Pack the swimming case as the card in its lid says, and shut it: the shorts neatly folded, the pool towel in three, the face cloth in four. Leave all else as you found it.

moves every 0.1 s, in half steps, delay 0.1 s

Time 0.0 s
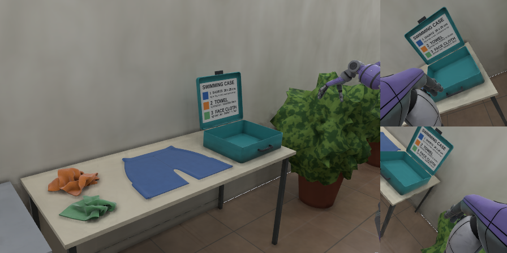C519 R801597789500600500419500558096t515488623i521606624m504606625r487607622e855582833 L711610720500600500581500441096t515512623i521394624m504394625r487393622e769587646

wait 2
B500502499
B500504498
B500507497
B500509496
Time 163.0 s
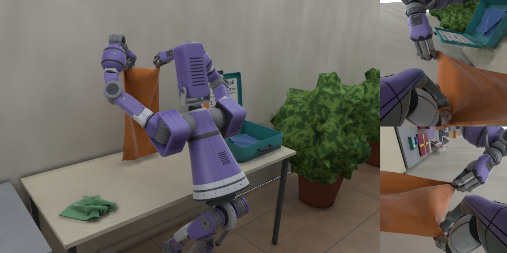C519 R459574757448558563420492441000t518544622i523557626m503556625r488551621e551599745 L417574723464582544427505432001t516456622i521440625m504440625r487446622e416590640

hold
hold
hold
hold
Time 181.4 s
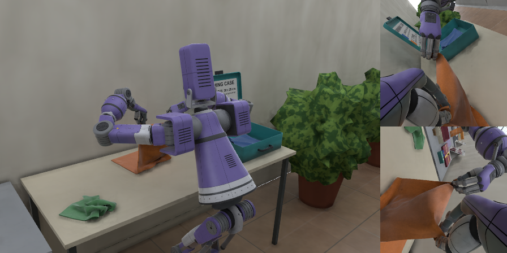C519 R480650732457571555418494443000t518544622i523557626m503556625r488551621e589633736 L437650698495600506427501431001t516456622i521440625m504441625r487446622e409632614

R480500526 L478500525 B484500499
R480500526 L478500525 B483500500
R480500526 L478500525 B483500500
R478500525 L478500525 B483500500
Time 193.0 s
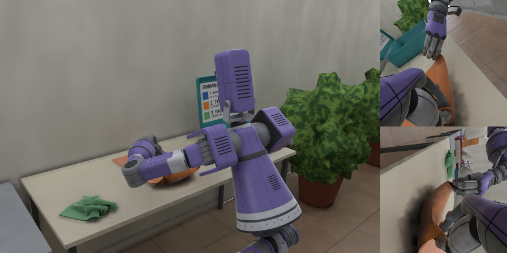C519 R522698679451562561419493442000t518544622i523557626m503556625r488551621e636657678 L479698646499600500427500431001t516456622i521440625m504441625r487446622e451654560

R514528482504500505500 L514528482
R514528482506500505500 L514526482
R514526482507500504500 L513522484e499500484
R513524484506500505500e515516480 L513524484
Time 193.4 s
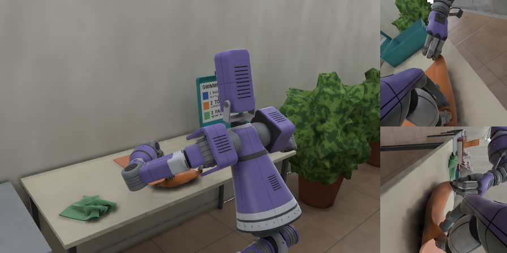C519 R525704676450559563419493442000t518544622i523557626m503556625r488551621e640662673 L482704643500600500427500431000t516456622i521440625m504441625r487446622e452656556

R513524484508500506500 L510524485
R514526485508500506500 L512524486
R513524484508500506500 L512522486
R512524486507500504500 L510522485
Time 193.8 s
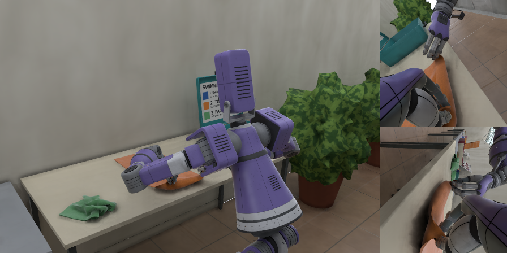C519 R527709673447553566419492442000t518544622i523557626m503556625r488551621e643666668 L485709639500600500427500431000t516456622i521440625m504441625r487446622e452656553

R507514490504500502500 L505512489
hold
L500500500
hold
hold
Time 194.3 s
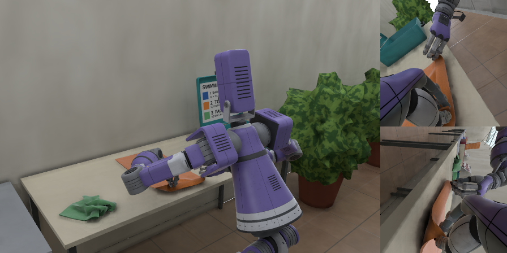C519 R528711671446550568419492441000t518544622i523557626m503556625r488551621e645669664 L486711638500600500427500431000t516456622i521440625m504441625r487446622e453657551

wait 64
R504506497503500504500 L502508496
R506514492506500505500 L506514492
R507516490508500506500 L507518490
R507514490508500506500t501524488m501491496 L506516492t502480490i499517494m501508497
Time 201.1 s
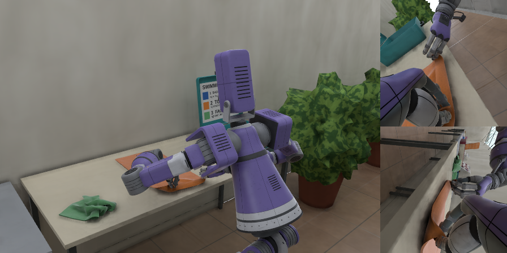C519 R529713670445548569419492441000t518544622i523557626m503556625r488551621e646671661 L486713637500600500427500431000t516456622i521440625m504441625r487446622e453658550

R507510495t500517492i497485494m501493497r500501500 L502512492t501485494i499514496m500506498
R507504499t498502499i498494498m501499499r500506500 L499504493t501488495i499512496
R508500502t497490502i499503500m501504500r500510500 L496500495t500493497i498509497m500504498r500498500
R507500504i500501499m500503500r500507500 L496500495t499502500i499504498m500501499r500496500
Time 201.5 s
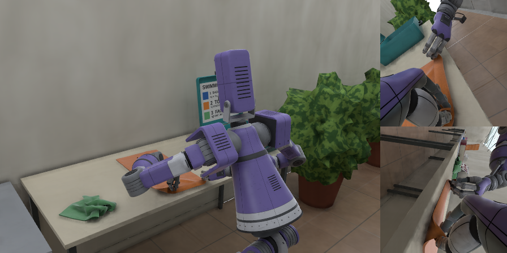C519 R530715669444544570420492441000t517544622i521558626m504556625r488552621e648673656 L487715635500600500427500431001t516457622i522440626m504441625r487446622e453658549

R505500503t497484502i500506499m500508500r500509500 L496500495t499513502i500496500m500496500r500492499
R505500503t499493501i499502499m500503500r500502500 L497500496t499510502i500499500m500498500r500494500
R505500503t500493500i499507500m500507500r500507500 L497500496t499515501i500492500m500493500r500491500
R505500503t500499500i500503500m500502500r500503500 L496500495t500505501i500498500m500498500r500497500
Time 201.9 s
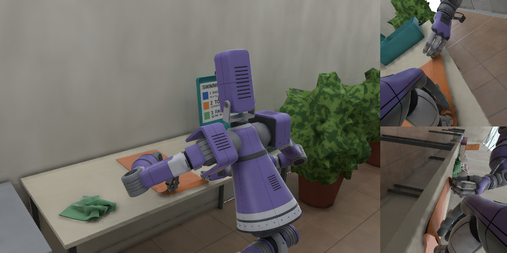C519 R532715670444544570420492441017t514530624i521562625m504563625r488562621e649672656 L486715634500600500427500431012t515466624i521438625m504438625r487439621e453658548

R506500501t500494500i500507500m500507500r500508500 L496500495t500507500i500493500m500493500r500493500
R506500501t500498500i500502500m500502500r500503500 L496500495t500501500i500498500m500498500r500497500
R505500503t500493500i500507500m500507500r500507500 L497500496t500506500i500493500m500493500r500492500
R505500503t500498500i500502500m500502500r500502500 L497500496t500501500i500499500m500499500r500498500
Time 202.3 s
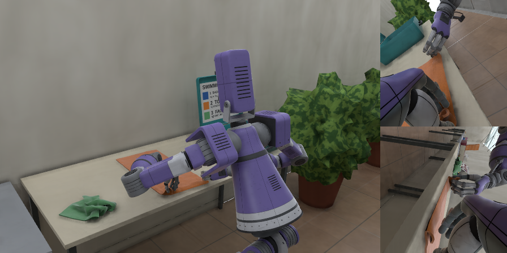C519 R533715670444544570420492441027t515526624i521568625m504568625r488569621e650671655 L485715633499600500427500431026t515474624i521433625m504433625r487432621e453658547

R505500503t500492500i500507500m500507500r500507500 L496500494t500506500i500494500m500494500r500494500
R505500503t500497500i500502500m500502500r500502500 L496500494t500502500i500499500m500498500r500499500
R505500503t500493500i500507500m500507500r500507500 L496500495t500507500i500493500m500493500r500493500
R506500501t500498500i500502500m500502500r500502500 L496498495t500502500i500499500m500499500r500499500
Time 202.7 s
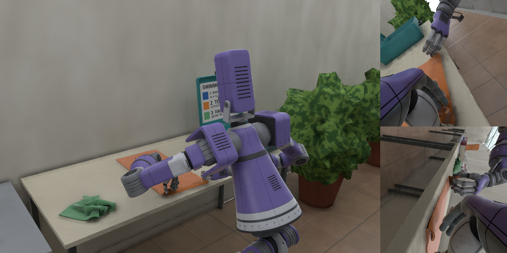C519 R534715671444544570420492441038t515520624i521574625m504574625r488574621e651671655 L484715632500600500427500431035t515478624i521428625m504428625r487427622e453657546

R515494497497500496500t501493500i500507500m500507500r500507500 L499490488t500507500i500493500m500494500r500494500
R522488493492500494500t501498500i500501500m500502500r500502500 L504482479t500502500i500499500m500499500r500499500
R525484490490500493500t500494500i500505500m500505500r500505500 L506478476t501507500i500493500m500493500r500493500
R526484493490500493500t500498500i500502500m500501500r500501500 L504476475t501501500i500499500m500498500r500498500
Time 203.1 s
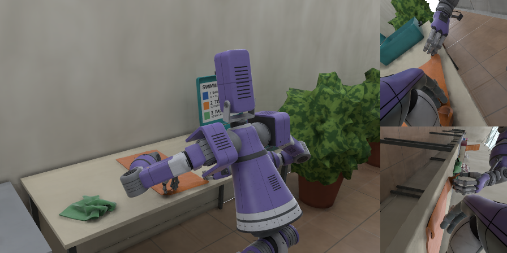C519 R537714670445547569420492441049t515515624i521579625m504579625r488580621e653667656 L484713630499600500427500431046t514484624i521423626m504423625r487423622e453655543

R526486493490500493500t500496500i500504500m500504500r500503500 L503476477t500505500i500495500m500495500r500495500
R523482494488502492500t500498500i500502500m500502500 L504476479499498497500t500502500i500499500m500499500r500499500
R506470505483504489500t500497500i500502500m500503500r500503500 L498470490499494497500t500504500i500496500m500496500r500496500
R488460519475506487500i500502500 L493466505500488500500t500502500i500498500m500498500r500498500
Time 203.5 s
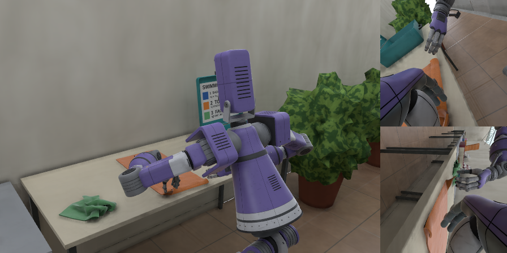C519 R543710668448555565419492442056t515512624i521582625m504582625r488582621e656657661 L485708625500600500428500431054t515487625i521419626m504419625r487418622e453652538

R483454525471506487500t500498500m500502500r500502500 L489462512500484500500t500503500i500497500m500497500r500497500
R483454525471508487500t500498500i500502500m500502500r500502500 L491462513500484500500i500498500
R481454524471508487500 L492460512500484500500t500502500i500498500m500498500r500498500
R480456521469508486500 L492462512500484500500
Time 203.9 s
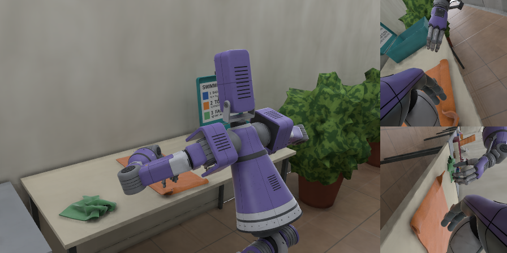C519 R540702673457571555415489448060t515509624i521584625m504584625r488585621e651648671 L483700627500600500435500424059t515490625i521416626m504416625r487415622e452649538

R476460521471512487500 L488464519500482500500t500501500i500499500
R472464519471516490500 L487470525500478500500
R470466518471518490500 L490472529500478500500e494492517
R471466517471520490500 L490472529500478500500
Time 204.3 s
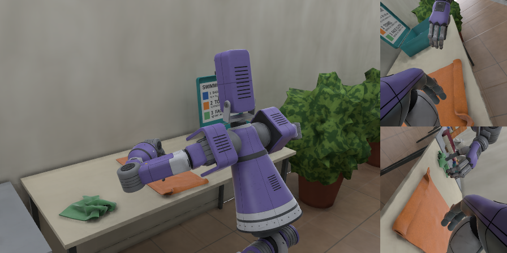C519 R536693677469585542410487458062t515509624i521585625m504585625r488586621e645647676 L481692630500600500447500415061t515491625i521415626m504415625r487414622e451647539

R469464518471520490500 L487470529500476500500
R470466518471520490500 L487470529500476500500
R470468518474520489500 L490472529500478500500
R473468518476518490500 L491472527502478501500
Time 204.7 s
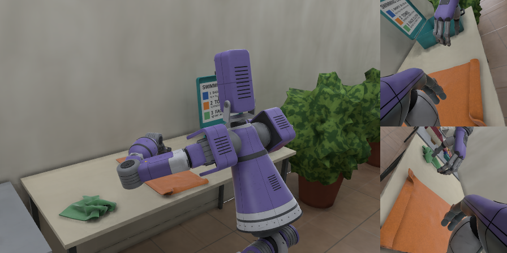C519 R530687680481595526404487475062t515509624i521585625m504585625r488586621e636649682 L479686636500600500462500408062t515491625i521415626m504415625r487414622e450646544

R481478511485512494500 L494484517502486501500
L497494505
R500500500
L501500498500500500500
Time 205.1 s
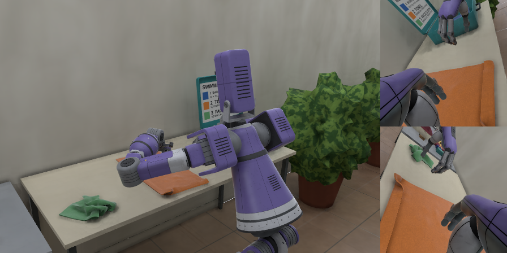C519 R526682682487598516402490485062t515508624i521585625m504585625r488586621e629651685 L477682640500600500472500404062t515491625i521415626m504415625r487414622e449646547

R500502500500498500500 L502502501500502500500
R497514492496492498500 L509514505500510500500
R495528484496486495500 L517528506500520500500
R494534481496484494500 L520534508500526500500
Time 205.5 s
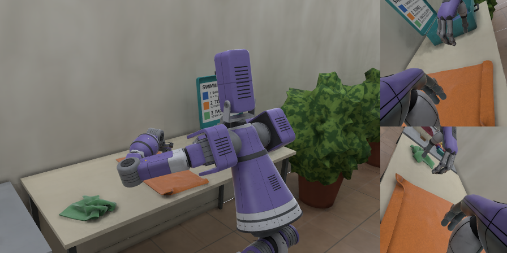C519 R526683681487598515402490482062t515508624i521585625m504585625r488586621e628651684 L478683641500600500469500405062t515491625i521415626m504415625r487414622e449646547

R494534481495482493500e487508503 L520534508500526500500
R494534481494482495500e485506503 L521534511500526500500
R494532481496482495500 L521534511501526498500
R494534481496484495500 L522534509501526498500
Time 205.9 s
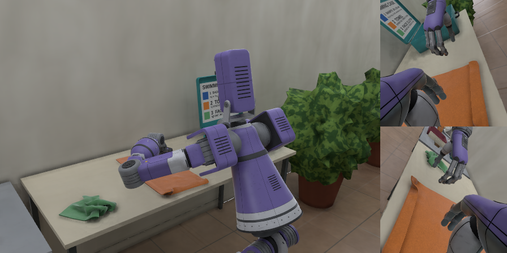C519 R525691677490599510405494470062t515508624i521585625m504585625r488586621e625653685 L483691642500600500451500413062t515492625i521415626m504415625r487414622e450650551

R494534481494484495500 L520532508500526500500
R494534481494482495500 L520534508500526500500
R494534481495482493500 L521536511500526500500
R494534481495484493500 L520534510500526500500
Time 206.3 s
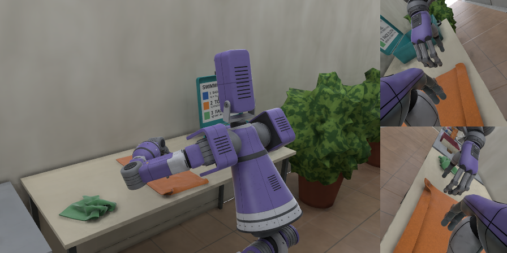C519 R524698673493600505409496458062t515508624i521585625m504585625r488586621e621657685 L487698644501600501435501424062t515492625i521415626m504415625r487414622e452655556

R494532481496484495500 L520532510500526500500
R496532482496482495500 L519532507501526498500
R497530485494484495500 L517532506503524499500
R497528489496490495500 L512530504500514500500e506508514
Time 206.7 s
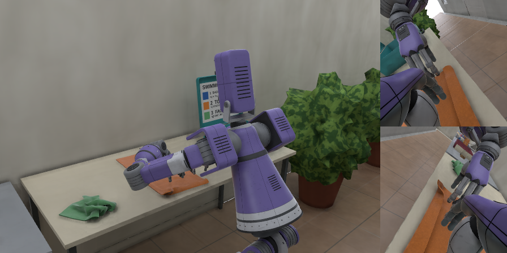C519 R523705668497600501415498447062t515508624i521585625m504585625r488586621e617660684 L492705647501600501421501438062t515492625i521415626m504415625r487414622e454659562

R497526492 L507526504e503504508
R499524497 L502524501
R500524500 L500524500
R500524500 L500522500
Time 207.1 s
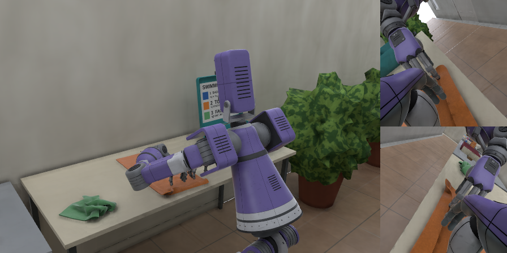C519 R522711667499600499418498443062t515508624i521585625m504585625r488586621e614663684 L493711647501600500418501443062t515492625i521415626m504415625r487414622e455661564

R500524500 L500522500
R500522500 L500522500
R500520500 L500522500
R500514500 L500514500
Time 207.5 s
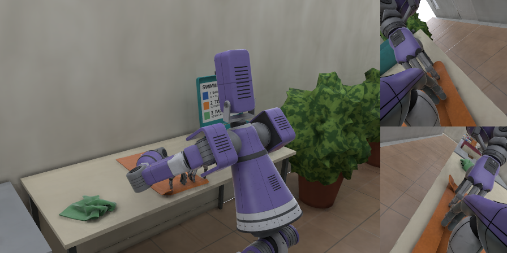C519 R522716667499600499418498443062t515508624i521585625m504585625r488586621e614665683 L493716647501600500418501443062t515491625i521415626m504415625r487414622e456663564

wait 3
Lt500501500
hold
Rt500499500i500501501
hold
hold
Li499499499
hold
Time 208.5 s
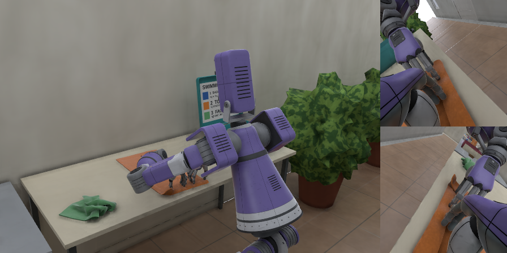C519 R522718667499600499418498443063t515508624i521586626m504585625r488586621e614665682 L493718647501600501418501443062t515492625i521415625m504415625r487414622e456663564

R501502498 L501502498
R503504495i500500499 L505502496i500499500
R506504492 L506502492
R510502489 L511502488
R512502486t501500500 L512502486t501501499i501500501
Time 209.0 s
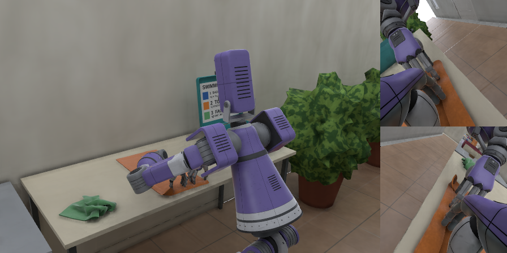C519 R523718665499600499418498444063t514508624i521586625m504585625r488586621e615665682 L494718646501600501418501443062t515492625i520414625m504415625r487414622e456663563

R513502484i501500500 L513502484
R512502486 L512502486
R510502485 L512500486
R512502486 L512500486
